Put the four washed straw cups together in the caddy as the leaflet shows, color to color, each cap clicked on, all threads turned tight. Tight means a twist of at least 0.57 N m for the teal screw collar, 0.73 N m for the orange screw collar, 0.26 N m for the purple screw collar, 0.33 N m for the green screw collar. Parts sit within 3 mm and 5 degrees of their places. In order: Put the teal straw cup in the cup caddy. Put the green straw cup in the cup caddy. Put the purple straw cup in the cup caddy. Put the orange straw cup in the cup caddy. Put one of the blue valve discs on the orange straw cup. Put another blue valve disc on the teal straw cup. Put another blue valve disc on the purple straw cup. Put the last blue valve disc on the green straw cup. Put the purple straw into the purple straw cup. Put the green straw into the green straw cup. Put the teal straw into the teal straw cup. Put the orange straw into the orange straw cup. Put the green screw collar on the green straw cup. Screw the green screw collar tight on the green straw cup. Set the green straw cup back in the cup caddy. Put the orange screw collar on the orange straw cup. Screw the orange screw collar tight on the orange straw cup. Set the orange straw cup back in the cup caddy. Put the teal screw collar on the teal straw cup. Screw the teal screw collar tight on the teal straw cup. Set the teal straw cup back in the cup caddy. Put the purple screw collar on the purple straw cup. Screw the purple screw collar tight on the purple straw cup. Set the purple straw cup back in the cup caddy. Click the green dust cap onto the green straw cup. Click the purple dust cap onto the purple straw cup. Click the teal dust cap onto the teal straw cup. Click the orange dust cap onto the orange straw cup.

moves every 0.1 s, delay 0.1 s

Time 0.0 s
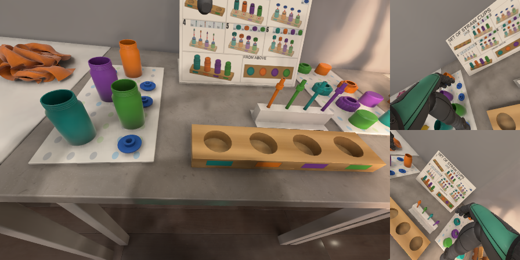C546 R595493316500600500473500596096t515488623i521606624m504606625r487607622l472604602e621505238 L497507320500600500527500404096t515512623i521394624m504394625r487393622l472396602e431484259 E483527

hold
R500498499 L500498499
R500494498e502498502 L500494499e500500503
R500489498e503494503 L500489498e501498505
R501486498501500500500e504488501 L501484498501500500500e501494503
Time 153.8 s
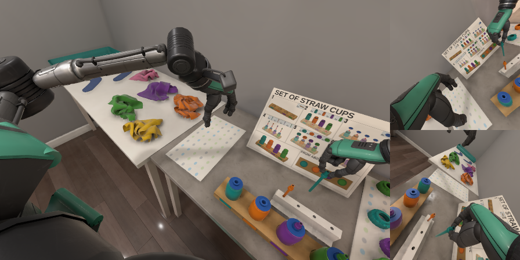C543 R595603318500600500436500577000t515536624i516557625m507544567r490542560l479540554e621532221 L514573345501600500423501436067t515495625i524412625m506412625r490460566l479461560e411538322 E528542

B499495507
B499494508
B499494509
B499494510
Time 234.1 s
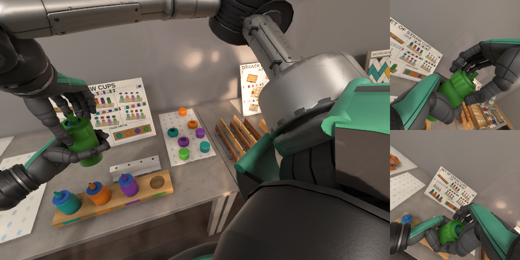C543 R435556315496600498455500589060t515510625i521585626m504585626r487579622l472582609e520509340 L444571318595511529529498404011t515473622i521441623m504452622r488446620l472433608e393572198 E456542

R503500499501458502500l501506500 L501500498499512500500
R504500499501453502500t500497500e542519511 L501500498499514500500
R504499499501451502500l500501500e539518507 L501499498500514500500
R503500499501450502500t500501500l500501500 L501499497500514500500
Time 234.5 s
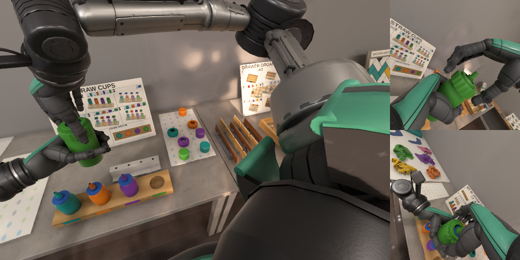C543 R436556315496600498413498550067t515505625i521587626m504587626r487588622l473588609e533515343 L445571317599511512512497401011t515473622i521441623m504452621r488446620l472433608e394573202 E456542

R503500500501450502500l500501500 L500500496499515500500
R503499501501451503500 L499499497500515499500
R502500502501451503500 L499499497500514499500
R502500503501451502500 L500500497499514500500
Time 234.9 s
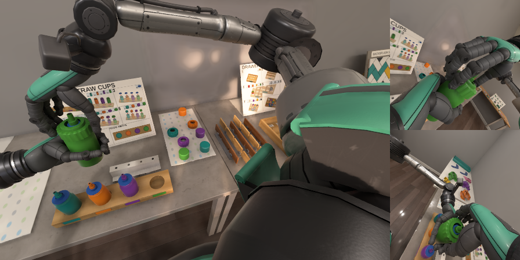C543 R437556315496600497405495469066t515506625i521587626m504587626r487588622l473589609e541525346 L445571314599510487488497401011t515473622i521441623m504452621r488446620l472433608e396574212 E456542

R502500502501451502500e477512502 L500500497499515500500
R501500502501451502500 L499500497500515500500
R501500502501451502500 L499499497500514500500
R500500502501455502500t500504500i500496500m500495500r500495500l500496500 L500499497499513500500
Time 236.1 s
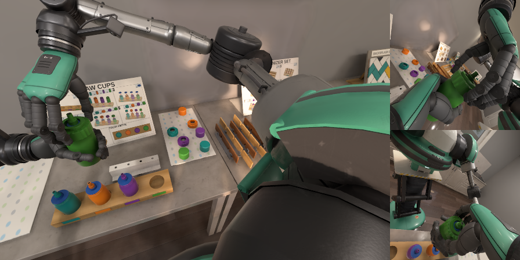C543 R438556316496600496489495401055t516517624i521586625m504587625r488581622l473583609e519530344 L444570311589509455455495411011t515473622i521440623m504452622r488446620l472433608e400569228 E456542

Ri500484499
Rt501523494i499483498m500487498r500498500l500498500
Rt501520496i499484499m500488499r500496500l500495500
R500499500500507500500t501517497i499485499 L500500500500498500500e499498496
R500499499499520499500t501514497i499488499m501491499 L501500501501494500500e496500490
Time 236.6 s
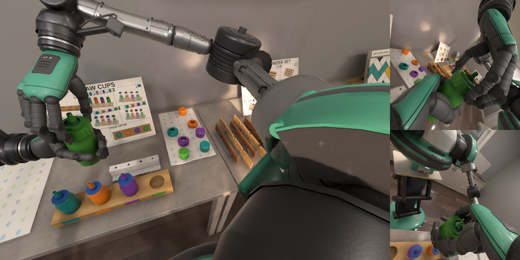C543 R438556316496600496485495401051t515519624i521584626m503585625r488579622l473580609e520530345 L444570311589509456456495410011t515473622i521440623m504452622r488446620l472433608e400570227 E456542

R500499498499533499500t501512498i499491499m501492499 L501499501501490500500
R501500498499543499500t500509498i499493499m501494499 L502500501500487500500
R500499497499548499500t500508499i499494500 L502499501501485501500
R499499497498549499500t500508499e536489500 L501499501501485501500
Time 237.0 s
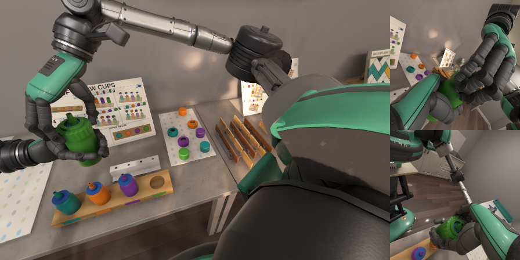C543 R438556315496600497432495426052t516517624i521584625m504585625r488578622l473579609e534529346 L444570313596509472473496404011t515473622i521441623m504452621r488446620l472433608e397572219 E456542

R498499497498549499500t500508499i500495500m500495500 L500499502501485501500
R497499498499549498500t500511499 L501499502501485501500t500476493i500509498m500502498r501504499
R497500498498549498500i499495500e507480496 L501501502501485501500
R496499499498549499500t501512498 L500500502501485501500
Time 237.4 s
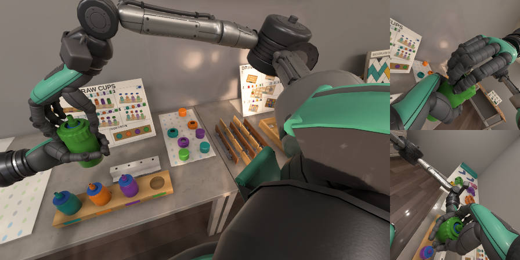C543 R437557315496600497400496491052t515516624i522582625m504583626r488578622l473579609e542523345 L444571315599510494494497400011t515473622i521440624m504453620r488446621l472433608e395574210 E456542

R496499499498549498500t501511499i499496500 L501500502500485501500
R496499500499550498500t501510499i500497500m500497500 L501499502500485501500m500500501
R495499501499550498500e464475492 L501499502501485501500
R495500501499549498500t501510499e458475488 L502499502501485501500
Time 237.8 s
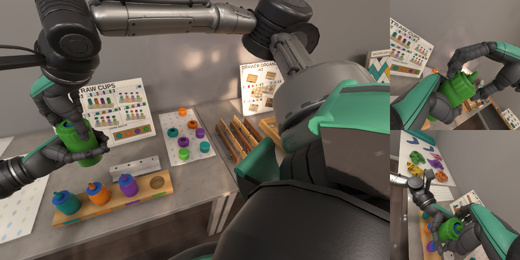C543 R435557315496600497420499560053t514515625i521582626m504583626r487578622l473579609e532513343 L444571317598511515516497401011t515473622i521440624m504452621r488446621l472433608e394574201 E456542

R496499502499546498500t502505500i499499500m500499500e458480487 L502499502501486501500
R497499501499539498500t504501500i499500500m500501500e463485487 L502499501501488501500m500502499
R498500501500527498500t506500500i500501500m500502500r500501500l500501500 L503499501501492501500
R499501501500513499500t505501500i500503500m500503500r500502500l500502500 L503499500
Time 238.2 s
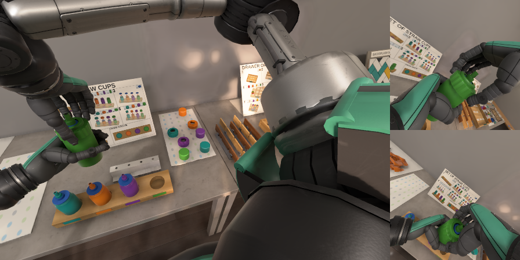C543 R435557315496600498461501592055t511512624i521581626m504582626r488578622l473579609e521507339 L443571318595511531531498405011t515472622i521440624m504452621r488446621l472433608e393572198 E456542

R500499501500497499500t503501500i500504500m500504500r500503500l500503500 L502499500500499501500
R502499500501481500500t502500500i500504500m500504500r500504500l500504500 L502500500500502501500
R503500499501468501500t502495500i500505500m500505500r500508500l500507500 L502500499500505501500
R503500498501458501500t500495500i500502500m500502500l500506500e537516512 L502500499500507500500
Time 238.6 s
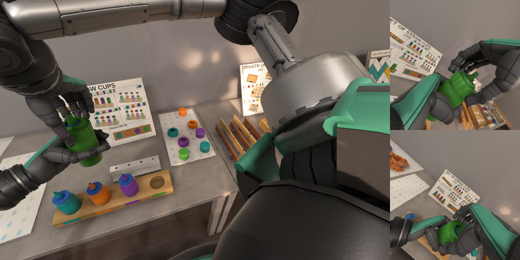C543 R435556315496600498444499583063t516509624i521586626m504588626r487583622l472585610e524509341 L444571318595511528529498404011t515473622i521440624m504452621r488446621l472433608e393572198 E456542

R504500498501453501500t499495500l500504500 L501499499500507500500
R504500499501452502500t499499500m500499500l500502500 L500499499500507500500
R503500500501455502500e530520506 L500499498500507500500
R503500500501462502500 L500500498500507500500
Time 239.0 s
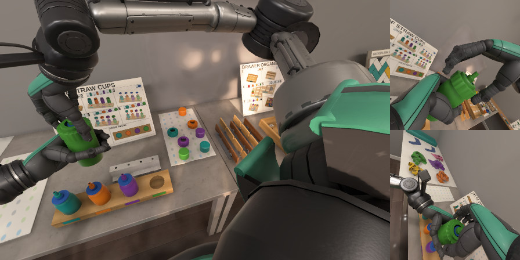C543 R436556315496600498406497535068t515505624i521587626m504588626r487588622l472589609e536516344 L445571317598511519519498402011t515473622i521440624m504452621r488446621l472433608e394574200 E456542

R501500500501474502500t500501500 L500499499500505500500
R500500500500488501500
hold
hold
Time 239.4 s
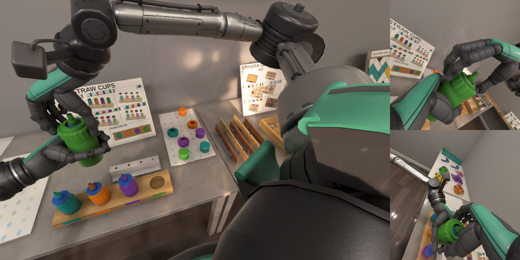C543 R436557315495600497400495504067t515506624i521587626m504588626r487588622l472590609e542521345 L445571317599511513514497401011t515473622i521440624m504452621r488446621l472433608e395574202 E456542

hold
hold
R503499501499500501500
R504498502498500501500t500503500i500498500m500497500r500497500l500497500
R503498501498500501500t500505500i500496500m500495500r500495500l500495500
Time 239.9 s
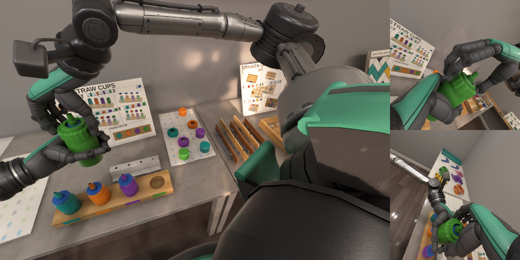C543 R437557315494600497400495504067t515506624i521587626m504588626r487588622l472590609e543521345 L445571317599511513514497401011t515473622i521440624m504452621r488446621l472433608e395574202 E456542

Ri500496500l500495500
Rt500504500i500496500m500495500r500495500l500495500
Rt500504500i500496500m500494500r500495500l500495500
Rt500504500i500495500m500494499r500495500l500495500
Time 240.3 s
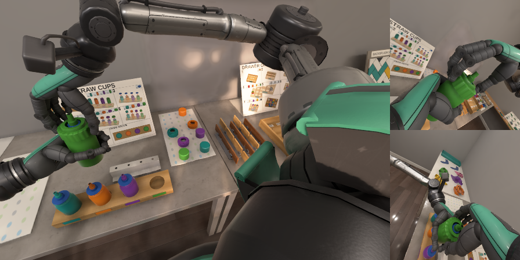C543 R437556315494600495400494504057t515511624i521583626m504582626r487582622l472583609e544522345 L445571317599511513514497401011t515473622i521440624m504452621r488446621l472433608e395574202 E456542

Rt500504500i500501500m500500499r500495500l500495500
Rt500507500i500497500m500497499l500497500
Rt501521497i500490499m500494499l500499500
Rt502532492i500482497m500489498 Lt501476493i499510497
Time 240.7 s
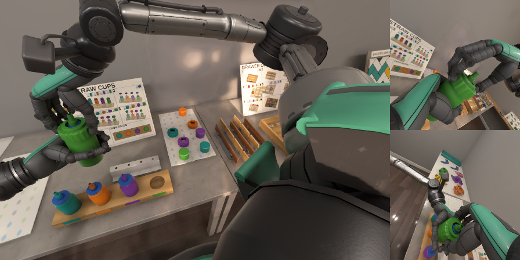C543 R437556315494600495400494504053t515513625i521582626m504581625r488576622l472577609e544522345 L445571317598511513514497401011t515473622i522440624m504452621r488446621l472433608e395574202 E456542

R500499500500501500500t503534491i499481497m500488498
R500499500500505500500t503535490i499478496m500485497r500498500l500499500
R500499499499510499500r500497500l500498500
R500499499499514499500
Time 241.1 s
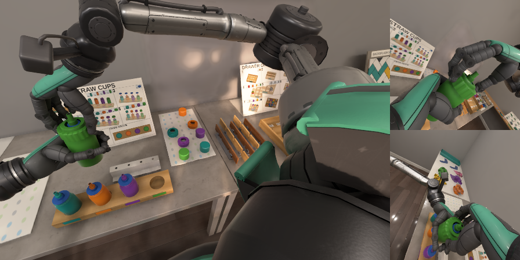C543 R437556315494600495401494509050t513516624i521581626m504581626r488575622l472577609e544521345 L445571317599511513513497401011t515472622i521440623m504452621r488446621l472433608e395574202 E456542

R500499500499517499500t506534490
R500499500499516499500t508534490r500495499e494490498
R500499500499513499500t510535490
R500499501500508499500
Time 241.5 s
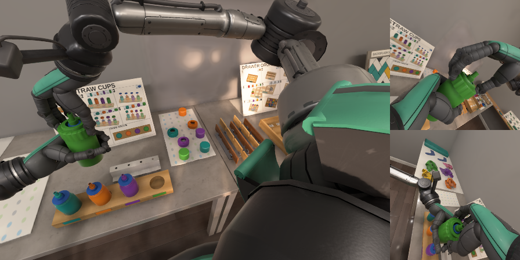C543 R437556315494600494404495529050t510516624i522580626m504581626r487573622l472576609e542519345 L445571317599511512513497401011t515472622i521440623m504452621r488446621l472433608e395574203 E456542

R500500501t512536490i498480496r500498499
hold
Rt513536490
hold
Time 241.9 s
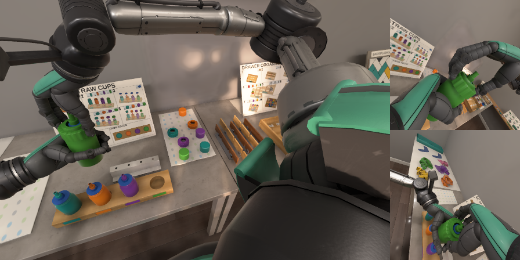C543 R437556315494600495406496534050t510515624i522579625m504581626r487572621l472576609e541518344 L445571317599511512512497401011t516472622i521440623m504452621r488446621l472433608e395574203 E456542

Rt513536489r501497500
Rt513534491i498481497 Lt501478495i500508499m501501500
R500499500500498500500t513531492i498483497m500486497r500499500 Lt500481496i500506500m501500500l501502500
R501499500500494500500t513529493i497484497m500487497r500501500 Lt500486497i500505499r500503499
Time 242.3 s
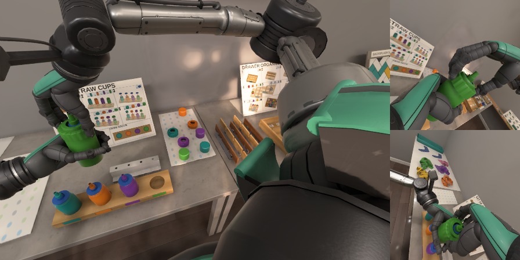C543 R437556315494600495406496534050t512515624i522580625m504581626r487572621l472576609e541518344 L445571317599511512512497401011t516473622i521440624m504452621r488446621l472433608e395574203 E456542

R501500500500492500500t512527494i497485498 Lt500494499i499503499r500501500l500501500
R500500500501492500500t510526495i498485498m499489498 Lt500499500i500502499m499500500r500499500l500499500
Rt508525495i499486498r500498500 Lt500500499i500500499m499499500r500498500l500498500
R500499499500499500500t504524495m500491498 Lt500500499i500499499m499498500r500498500l500497500
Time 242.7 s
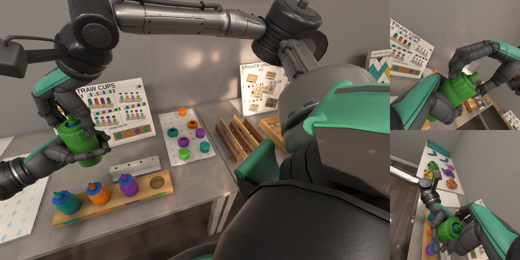C543 R437556315494600495402495521050t520515625i520581626m503579626r487573621l472576609e542520345 L445571316599511512513497401016t515476623i521438624m504452622r488446621l472433609e395574202 E456542

Rt501523495r500499500 Lt500500499i500498500m500497500r500497500l500497500
Rt499522496r500502500 Lt500503501i500493501m499491501r500492500l500494500
Rt498522496 Lt500511502i500486502m500481503r500479500l501491500
Rt497522496r500501500 Lt500519501i500482501m500476503r500476501l501485501
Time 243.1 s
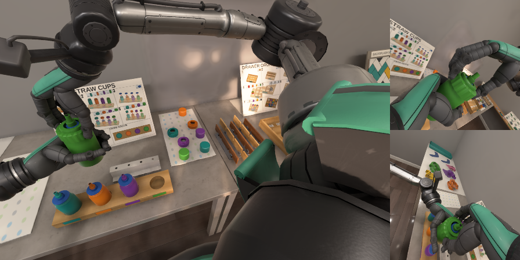C543 R437556315494600495402495521050t522515624i520581625m503579625r487572621l472576609e543520345 L445571317598511513514497401024t515479623i521434624m503446622r488439621l472427609e395574202 E456542

Rt497522496i500486498m501493499r500498500 Lt500522500i500483500m500475502l501487501
Rt497522496 Lt500511500i500490500m500481501r500488500l501493500
Lt500500501l500497500
Rt498522496m501492498r500502500 Lt500494500m501495500
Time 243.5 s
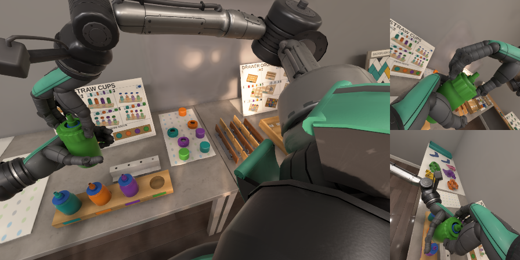C543 R437556315494600495402495521051t519515625i520581625m503579626r487571621l472576609e542520345 L445571317598511513514497401068t515499624i521415625m503417625r488416622l473413610e395574202 E456542

Lt500494500
hold
Rt498522496m501491498r500499500 Ll500499499
hold
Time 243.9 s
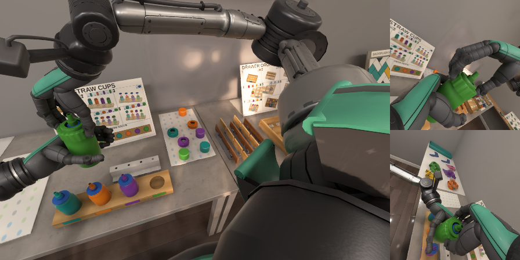C543 R437556315494600495402495521051t517515625i521581625m503579626r487573621l472576609e542520345 L445571317598511513514497401063t515493624i521415625m504414625r488414622l472412609e395574202 E456542

Ll500498499
Ll499497499
L499499499t500501500i500498500m500498500r500498500l499496499
L493499499t500507500i500492500m500493500r500492500l500493498
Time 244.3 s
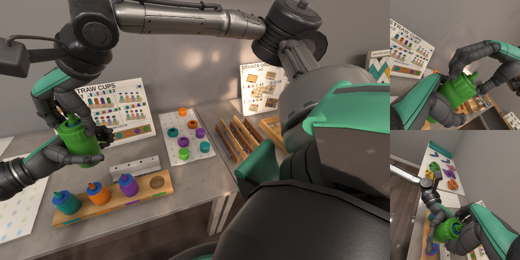C543 R437556315494600495402495521051t516514625i521580625m504580626r487571621l472576609e542520345 L445571317598511513514497401063t515493624i521415625m504414625r488414622l473413610e395574202 E456542

L486499498t500509500i500490500m500491500r500491500l500493497
L476497497i500493500l500493497e496495496
R501500500 L468496495e495493496
R507500501 L464496495
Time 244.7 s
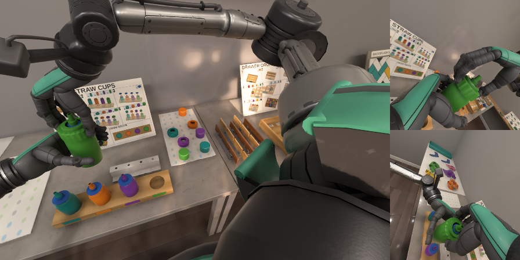C543 R437556315494600495402495521051t516514625i521580625m504580626r487571621l472576609e542520345 L439570316598511513514497401080t515500624i521405625m504406625r488405622l473408608e394573201 E456542

R514500502 L464496495
R522506504500499500500 L472496496
R527516507501498500500 L481497497
R525530511501497499500 L491498499
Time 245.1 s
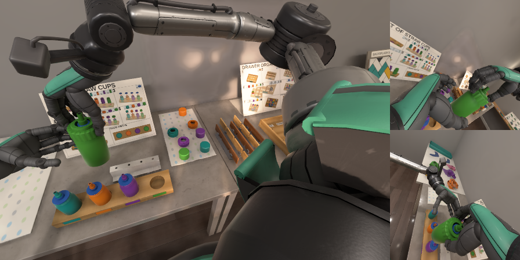C543 R444558317494600495402495520051t516514625i521580625m504580626r487571621l472576609e553523344 L423568314598511513514497401081t515502624i521405625m504405625r488405622l473406608e393571200 E456542

R521541514502495498500 L497499500
R517547515502494498500e522516495
R514549514502494499500e519514495
R513550513503494499500
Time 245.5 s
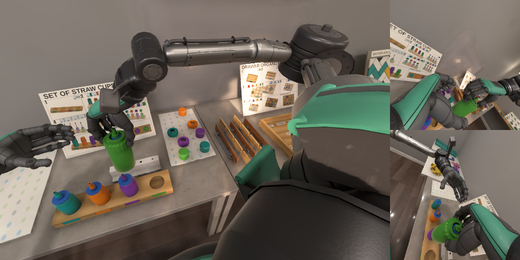C543 R453576322496600497401497513051t516514625i521580625m504580626r487571621l472576609e562531342 L421568313598511513514497401081t515502624i521405625m504405625r488405622l473406608e392571200 E456542

R513550513503494499500
R513550514503494499500
R512549514503494498500
R510545513502494498500
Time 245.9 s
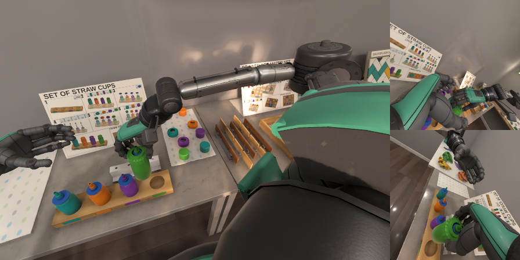C543 R458599329498600501400498503051t516514624i521580625m504580626r487572621l472576609e566537340 L421568313598511513514497401081t515502624i521405625m504405625r488405622l473406608e392571200 E456542

R507539511502495499500
R505528508502497500500
R504519505501498500500
R503509502t499522495i500487498m501491498r500501500
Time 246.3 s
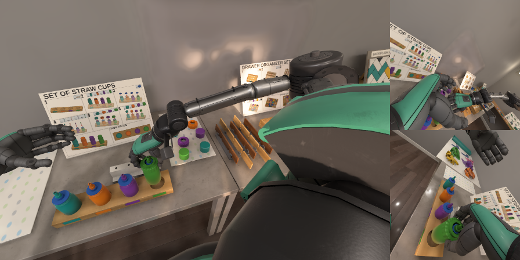C543 R461614333500600504400500496051t516514624i521580625m504580626r487572621l472576609e566540340 L421568313598511513514497401081t515502624i521405625m504405625r488405622l473406608e393571200 E456542

hold
R500499500
Rt500523496i499488499r500499500
hold
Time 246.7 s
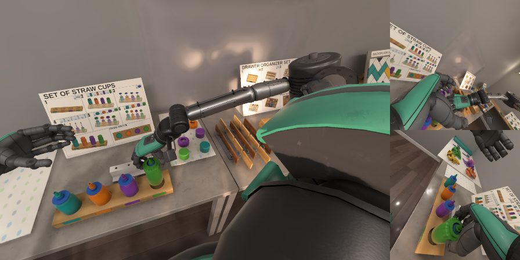C543 R462616334500600504400500496051t514514624i521580625m504580626r487572621l472576609e566541340 L421568313598511513514497401081t515502624i521405625m504405625r488405622l473406608e392571200 E456542

hold
Rt502522496
hold
hold
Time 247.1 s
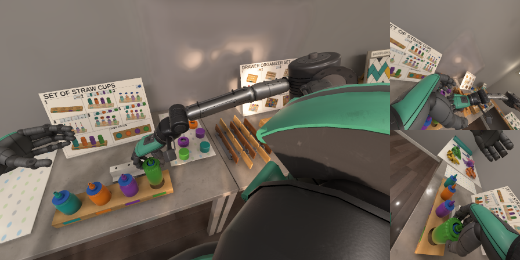C543 R462616334500600504400500496051t514514624i521580626m504580626r487572622l472576609e566541340 L421568313598511513514497401081t515502624i521405625m504405625r488405622l473406608e393571200 E456542

R502505498
R503510497499500499500e498500501
R502512498e497499502
R500510500499500500500
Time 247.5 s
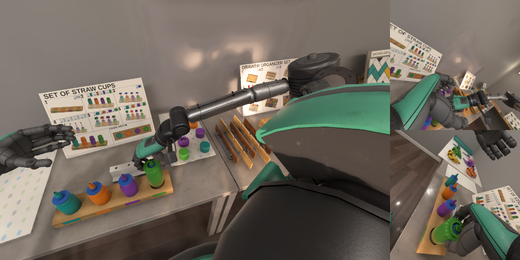C543 R463618333500600503400500496051t514514624i521580626m504580626r487572621l472576609e565541341 L421568313598511513514497401081t515502624i521405625m504405625r488405622l473406608e393571200 E456542

R500509500t503523496r500501500
R500507500
R500504500
Rr500499500
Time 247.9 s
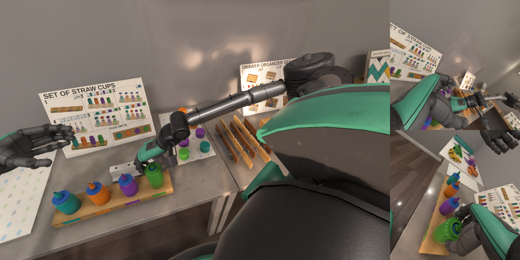C543 R462622333500600502400500496051t515514624i521580626m504580626r487572622l472576609e564541341 L421568313598511513514497401081t515502624i521405625m504405625r488405622l473406608e393571200 E456542

hold
hold
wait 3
R500504499
R500509499
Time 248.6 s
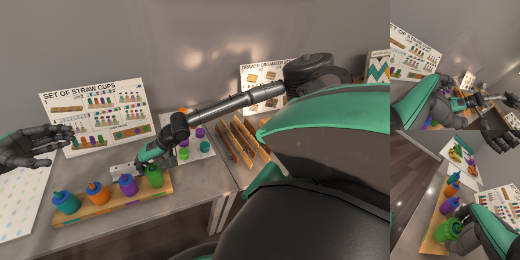C543 R462623333500600502400500496051t516514624i521580626m504580626r487571622l472576609e564542341 L421568313598511513514497401081t515502624i521405625m504405625r488405622l473406608e393571200 E456542

R500511500
R500508501
R500504500
R500501499
